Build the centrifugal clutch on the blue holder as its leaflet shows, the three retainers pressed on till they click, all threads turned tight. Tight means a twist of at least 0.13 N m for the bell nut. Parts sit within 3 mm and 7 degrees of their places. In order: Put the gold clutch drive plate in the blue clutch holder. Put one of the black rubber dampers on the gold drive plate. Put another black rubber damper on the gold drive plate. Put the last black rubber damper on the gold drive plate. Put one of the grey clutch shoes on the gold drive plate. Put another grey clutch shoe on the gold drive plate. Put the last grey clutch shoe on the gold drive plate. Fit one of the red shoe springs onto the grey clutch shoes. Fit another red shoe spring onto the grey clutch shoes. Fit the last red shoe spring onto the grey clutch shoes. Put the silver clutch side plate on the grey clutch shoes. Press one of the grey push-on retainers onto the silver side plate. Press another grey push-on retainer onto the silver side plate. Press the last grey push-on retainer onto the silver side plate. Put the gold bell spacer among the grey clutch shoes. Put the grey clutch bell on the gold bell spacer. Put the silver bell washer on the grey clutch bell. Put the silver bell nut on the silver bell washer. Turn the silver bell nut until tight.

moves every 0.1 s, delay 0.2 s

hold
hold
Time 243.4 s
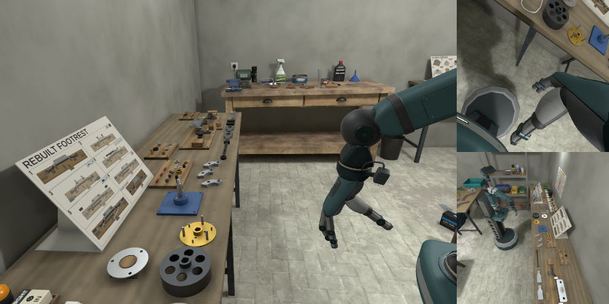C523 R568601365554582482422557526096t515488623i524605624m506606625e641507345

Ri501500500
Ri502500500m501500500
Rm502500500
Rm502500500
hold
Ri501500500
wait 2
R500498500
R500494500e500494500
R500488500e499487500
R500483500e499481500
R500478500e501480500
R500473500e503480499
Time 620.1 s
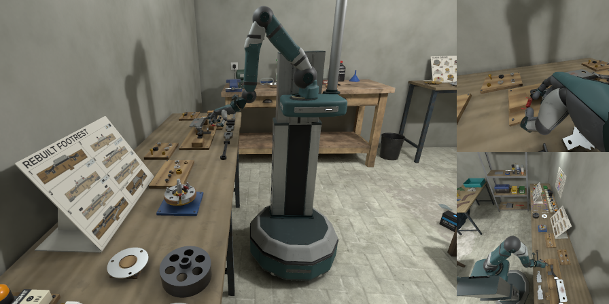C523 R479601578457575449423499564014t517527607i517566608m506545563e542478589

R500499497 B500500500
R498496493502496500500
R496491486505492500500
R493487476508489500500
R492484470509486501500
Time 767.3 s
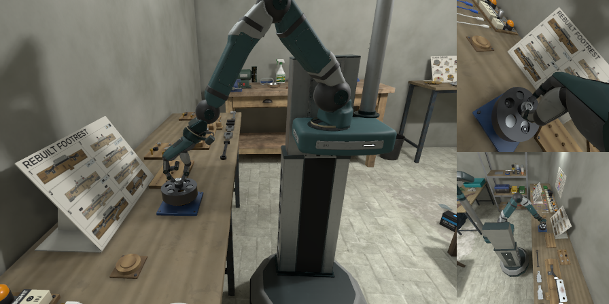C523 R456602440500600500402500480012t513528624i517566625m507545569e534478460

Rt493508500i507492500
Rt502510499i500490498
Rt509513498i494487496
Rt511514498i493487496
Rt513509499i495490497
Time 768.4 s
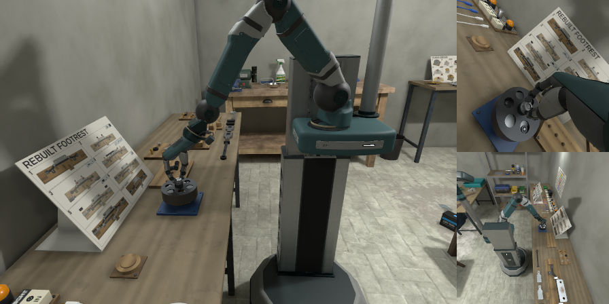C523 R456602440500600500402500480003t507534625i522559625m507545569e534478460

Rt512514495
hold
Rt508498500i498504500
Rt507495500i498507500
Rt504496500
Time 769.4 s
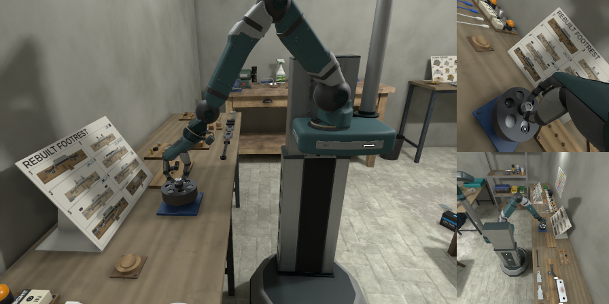C523 R456602440500600500402500480009t505530624i524564625m507545569e534478460

Rt507512499i497489497
Rt511514498i493486496
Rt513509499i495490497
Ri495490497
Rt513510498i495490496
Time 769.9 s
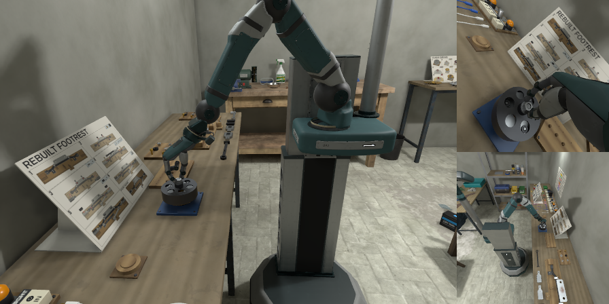C523 R456602440500600500402500480000t503536625i526557625m507545569e534478460

Rt512511496i494490495
Rt511512496
Rt511513495i495489495
Rt512514495
Ri497488495
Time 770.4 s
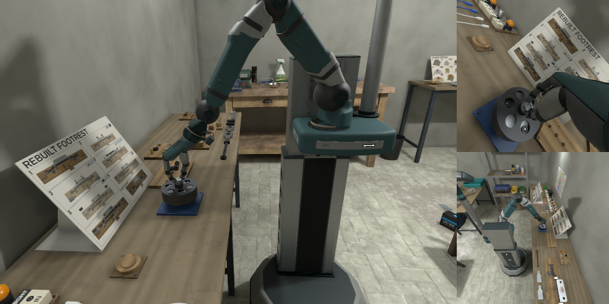C523 R456602440500600500402500480003t508534624i521559625m507545569e534478460

Ri499488496
Rt507499500i497503500
Rt507496500i498506500
Rt506496500i498506500
Rt499498500i502504500
Rt492501500i508500500
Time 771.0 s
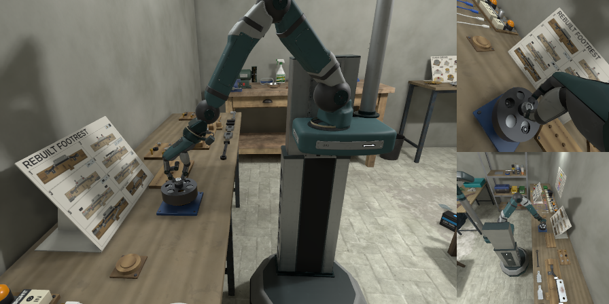C523 R456602440500600500402500480010t514530624i515564625m507545569e534478460

Rt487504500i512496500
Rt488507500i512493500
Rt495508500i506492500
Rt504511499i499490498
Rt510514498i494487496
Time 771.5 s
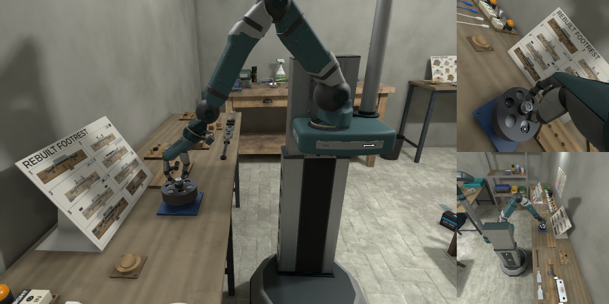C523 R456602440500600500402500480005t502533625i528561625m507545569e534478460

Rt513510499i494490497
hold
Rt512510498i495490496
Rt512511497i495490495
Rt511512496i494489495
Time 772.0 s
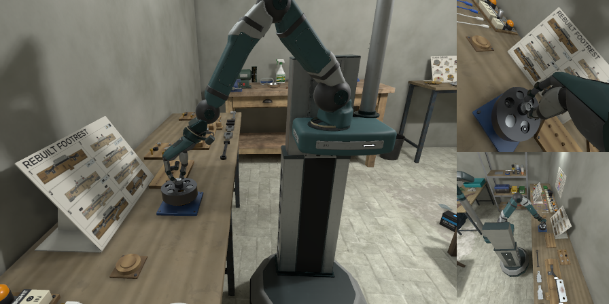C523 R456602440500600500402500480001t505535625i526558625m507545569e534478460

Rt512513495
Ri496489495
Rt512514495i497489495
hold
Rt508500500i497502500
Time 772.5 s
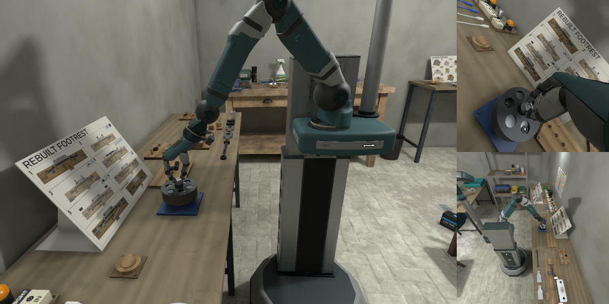C523 R456602440500600500402500480004t508533624i519559625m507545569e534478460

Rt507497500i498504500
Rt506496500i498506500
Rt501497500i500504500
Rt494499500i505502500
Rt489503500i511498500
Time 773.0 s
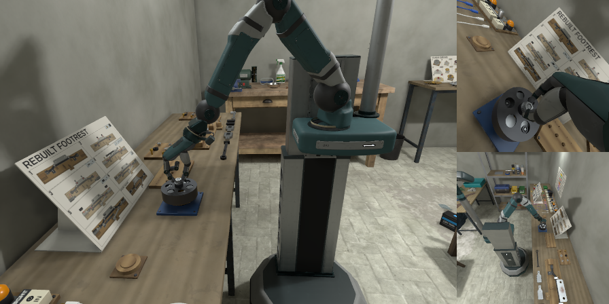C523 R456602440500600500402500480011t515529624i515565624m507545569e534478460

Rt487507500i513494500
Rt491508500i508493500
Rt500510499i501491499
Rt508513498i495488497
Rt512514498i494486496
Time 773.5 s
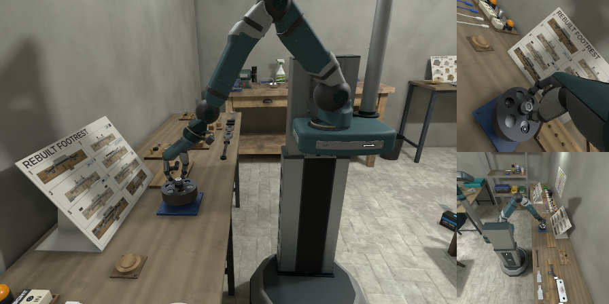C523 R456602440500600500402500480003t501534625i529560625m507545569e534478460

Rt513509499i495490497
hold
Ri495490496
Rt512511497i495490495
Rt513511497i495490495
Rt513512496
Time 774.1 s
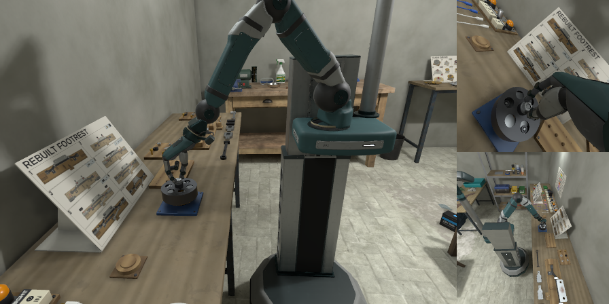C523 R456602440500600500402500480001t504535625i525558625m507545569e534478460

Rt513512496i496489495
Rt512513496
hold
Rt504498500i499503500
Rt502496500i500506500
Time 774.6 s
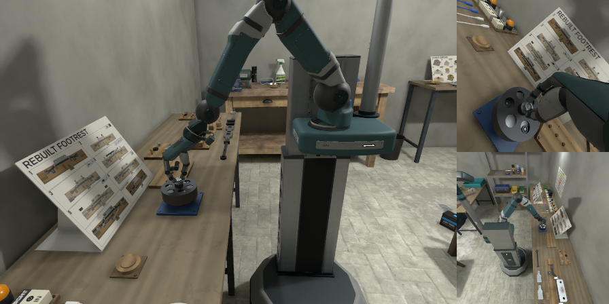C523 R456602440500600500402500480004t508533624i519560624m507545569e534478460

Rt501496500i501506500
Rt497498500i504503500
Rt493502500i507499500
Rt491505500i509495500
Rt492506500i507494500
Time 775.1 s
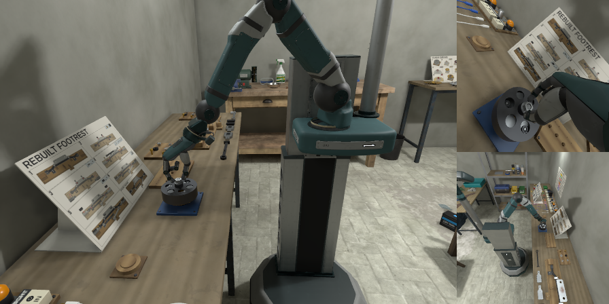C523 R456602440500600500402500480011t509529624i521565625m507545569e534478460

Rt499508499i502493499
Rt506511499i496490498
Rt511513498i493487496
Rt513509499i494490497
hold
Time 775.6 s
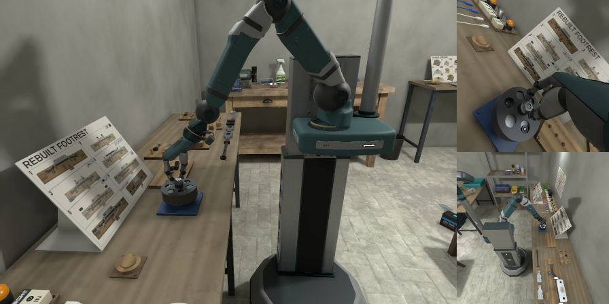C523 R456602440500600500402500480000t502537624i527557624m507545569e534478460

Ri497491497
Rt512509499i497491497
Rt512510498i497490496
Ri496490496
Rt512510498
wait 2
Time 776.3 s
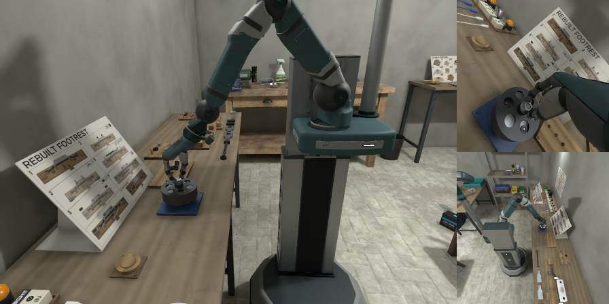C523 R456602440500600500402500480001t504536624i523559625m507545569e534478460

Rt502500500i500501500
Rt500497500i502503500
Rt499496500i503504500
Rt499498500i503502499
Rt498500500i503500500
Rt497502500i503498500
Rt497503500i503497500
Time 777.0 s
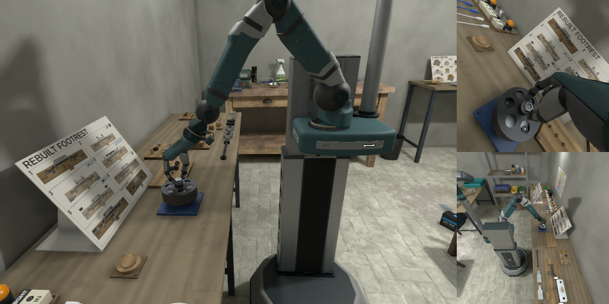C523 R456602440500600500402500480006t502532624i527562625m507545569e534478460

Rt500504500i501496499
Rt505508499i497493498
Rt510512499i494488497
Rt512513498i494487496
Rt513509499i495491497
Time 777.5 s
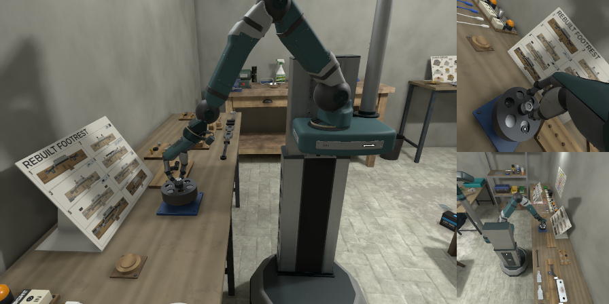C523 R456602440500600500402500480000t502537624i527557624m507545569e534478460

hold
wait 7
Rt507510498i497491496
Rt501503499i501498498
Rt497499500i504502500
Rt499497500i502503500
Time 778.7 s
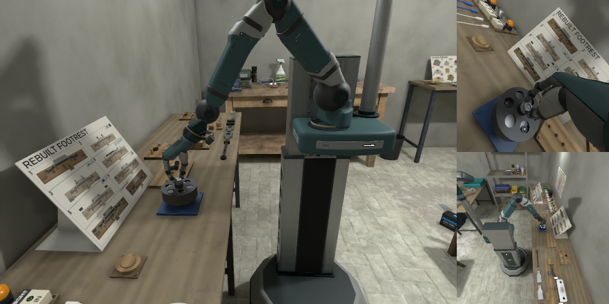C523 R456602440500600500402500480000t502536624i526558625m507545569e534478460

Rt504495500i498506500
Rt510493500i492507500
Rt512494500i489506500
Rt499501500i501499500
Rt501500500i498500501m500499502
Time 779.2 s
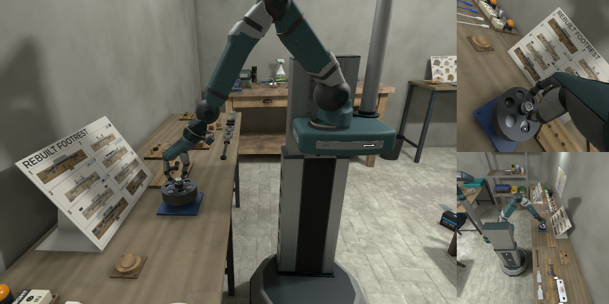C523 R456602440500600500402500480010t509530624i521566625m507545569e534478460

Rt504498500i495500501m499499505
hold
Rt505507500i496498500
Rt502506500i499495500
Ri500494500
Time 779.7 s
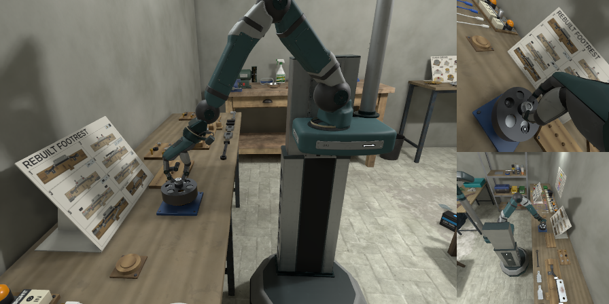C523 R456602440500600500402500480011t514529625i515566626m506544574e534478460

Rt501499500i500494500
Rt501507498i501495498
Rt501513497i501491497m500500497
Rt501512497i501494498
Rt502509498i501495499m500500497
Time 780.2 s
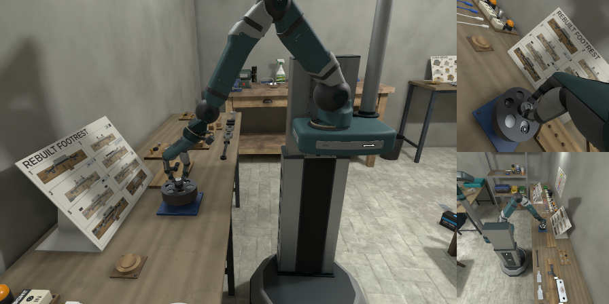C523 R456602440500600500402500480007t514531625i516562626m506544574e534478460

Rt502508498i501495498m500500497
Rm500500497
Rm500500497
Rm500500497
Rt502510497i501493498m500500497
Rt502511497i501492498m500500497
Rt502512496i501490497m500500497
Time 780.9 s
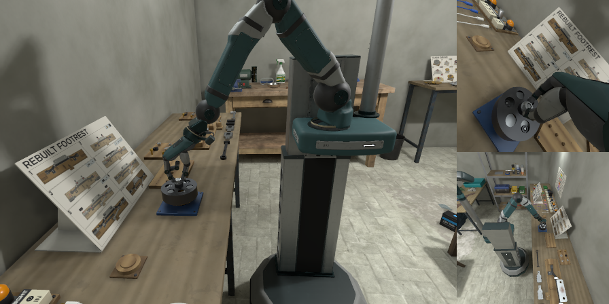C523 R456602440500600500402500480007t514532625i516563625m506544567e534478460

Rt502513496i501489497m500500497
Rt502514496i501488497
Rt503515495i502487496m500501499
hold
Rt503515496
Ri502488496
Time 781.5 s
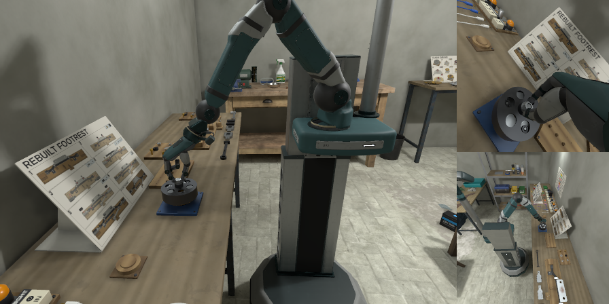C523 R456602440500600500402500480006t514532624i516562625m506545563e534478460

hold
Rt503514496i501489497
Rt503515495i501488496
Rt503513496i501490497
Rt503514495i502489496
Rt501508498i501492498m500500501
Rt500497500i500504500m500500502
Rt499496500i501505500m500500503
Rt494497500i505503500m500500503
Rt489502500i510499500
Rt487506500i512494500m500500502
Rt491508500i509493500
Rt499509500i502492499m500500502
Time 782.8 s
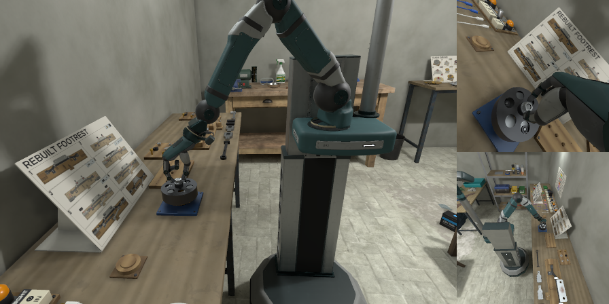C523 R456602440500600500402500480012t508528625i520566625m506545566e534478460

Rt508512499i496489497
Rt512514498i493486496
Rt513508499i495490497
Ri495490497
Rt513508499m500500501
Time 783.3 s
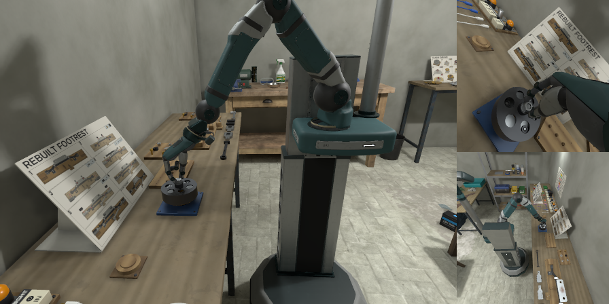C523 R456602440500600500402500480000t502538625i526557625m506545569e534478460

Rt514509498i495490496
Rt514510497i495490495
Rt514511496i494489495
Rt514511496
Rt515512497
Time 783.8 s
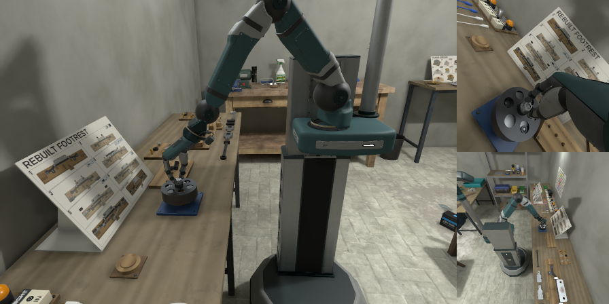C523 R456602440500600500402500480001t504536624i522559625m506545570e534478460

Rt515512497i499489496
Rt512496501i498504500
Rt512493501i498506500
Rt511493501i498507500
Rt500497500i502504500
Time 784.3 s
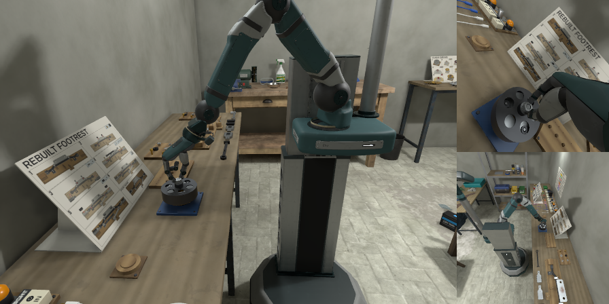C523 R456602440500600500402500480006t508532624i516562625m506545570e534478460

Rt492500500i508500500
Rt486505500i512496500
Rt487507500i512493500
Rt494509500i505492500
Rt504511499i498489498
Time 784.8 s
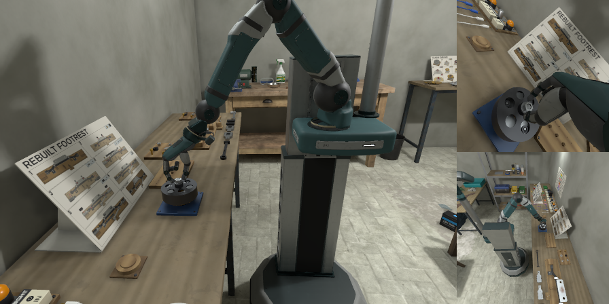C523 R456602440500600500402500480009t504530625i525564625m506545570e534478460

Rt511514498i494486496
Rt513509500i494490497
Rt513508500
Rt513508499i495491496
Rt513509498i495490496
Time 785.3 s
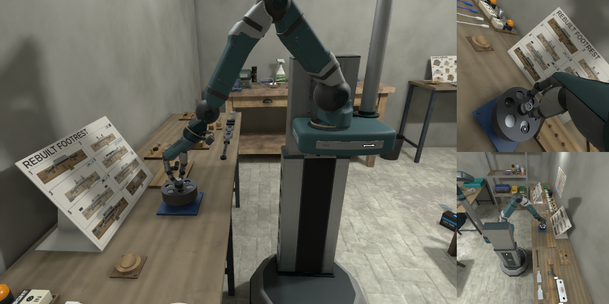C523 R456602440500600500402500480000t502538624i527557625m506545570e534478460

Rt513509497i495490495
Rt514510496i495489495
Rt515511496i496489495
Ri497489496
hold
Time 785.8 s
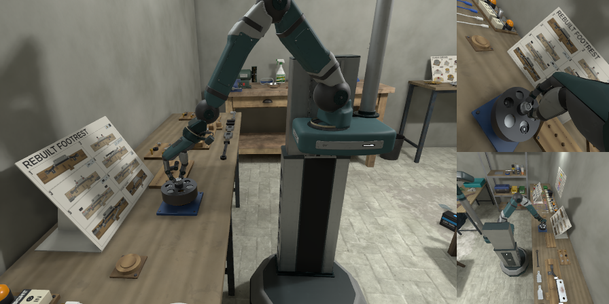C523 R455602440500600500402500480001t504537623i520559625m506545570e534478460

Rt512511497
Rt512505499i500493498
Rt512496501i499503500
Rt512492502i498507500
hold
Rt503496500
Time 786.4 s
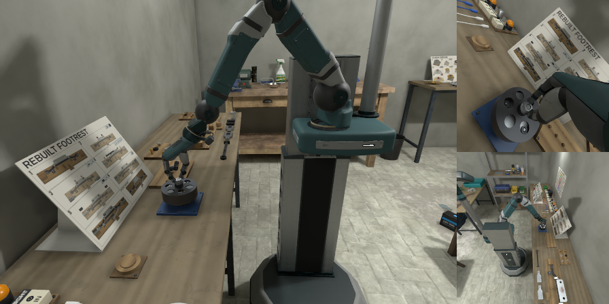C523 R456602440500600500402500480006t509532624i516562625m506545570e534478460

Ri500502500
R500500501t499499500
Rt500501500i500499500
Rt501500500i500499500m500500502
Rt501500500i500499500
Ri500501500
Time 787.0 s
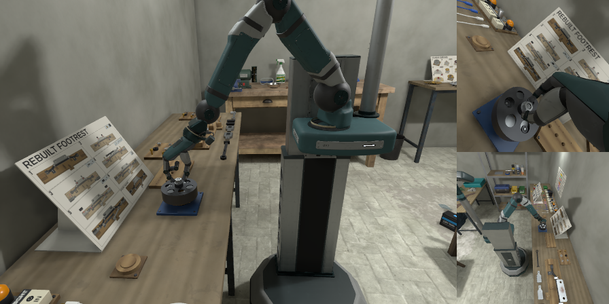C523 R456602440500600500402500480013t515528624i515566625m506545571e534478460

R500500499502497500500m500500502
R500500498505493501500
R501500498506491501500m500499501
R501500498507490502500i500499500m500499501
R501500498507490502500
R501500499507490502500m500499501
